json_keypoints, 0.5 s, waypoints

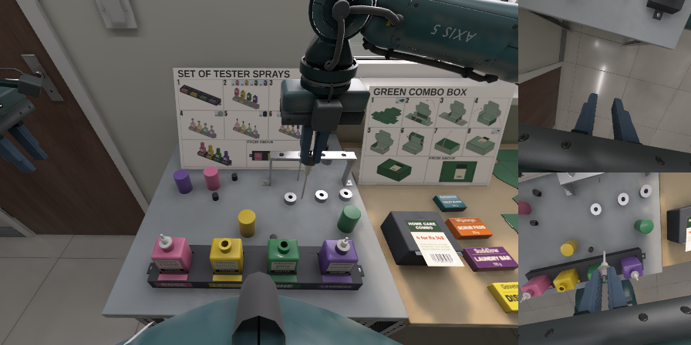R 406 -88 259, 0 -1 -100, 0 -100 1, 10. L 430 425 227, 0 -1 -100, -100 0 0, 23. Base. Head 0 45. Camera 111 0 507, 71 0 -70, 0 -100 0
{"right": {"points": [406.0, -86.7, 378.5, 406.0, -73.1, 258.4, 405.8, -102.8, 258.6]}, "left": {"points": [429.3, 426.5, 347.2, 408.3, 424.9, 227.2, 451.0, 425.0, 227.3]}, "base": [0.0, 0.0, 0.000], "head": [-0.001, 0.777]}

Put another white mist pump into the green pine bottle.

{"right": {"points": [323.3, -46.7, 372.3, 322.3, -34.0, 252.2, 322.1, -60.9, 252.4]}, "left": {"points": [431.5, 429.4, 347.7, 410.7, 428.6, 227.6, 453.5, 428.8, 227.8]}, "base": [-0.2, 0.0, 0.000]}
